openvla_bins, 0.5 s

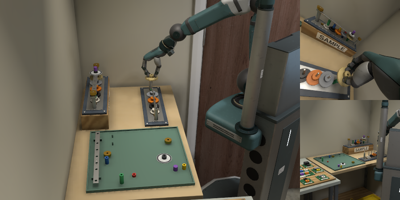R 8 -119 1649, 0 87 49, -95 -15 27, 15, tips 15 31 124, 23 61 125, 7 61 126. Base. Camera 1641, 0 -87 -49

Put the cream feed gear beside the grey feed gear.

128 130 130 128 128 128 0 127 126 129 129 129 128 128 130 129 128 128 128
